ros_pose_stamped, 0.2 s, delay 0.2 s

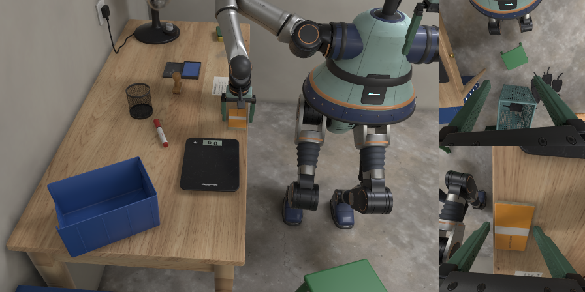R 162 -435 15, -18 0 -98, 1 -100 0, 80. L 348 -2 397, 0 0 -100, 0 100 0, 80. Camera 1198 -436 843, -73 -4 -68, -7 100 1
right_pose: {position: {x: 0.1616, y: -0.4349, z: 0.0147}, orientation: {x: -0.996, y: -0.006, z: 0.090, w: 0.001}}
right_gripper: {position: 0.0800}
left_pose: {position: {x: 0.3478, y: -0.0022, z: 0.3970}, orientation: {x: -0.001, y: 1.000, z: -0.001, w: 0.000}}
left_gripper: {position: 0.0800}

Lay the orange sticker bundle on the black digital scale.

right_pose: {position: {x: 0.1618, y: -0.4349, z: 0.0149}, orientation: {x: -0.996, y: -0.006, z: 0.090, w: 0.000}}
right_gripper: {position: 0.0520}
left_pose: {position: {x: 0.3478, y: -0.0023, z: 0.3970}, orientation: {x: -0.001, y: 1.000, z: -0.001, w: 0.000}}
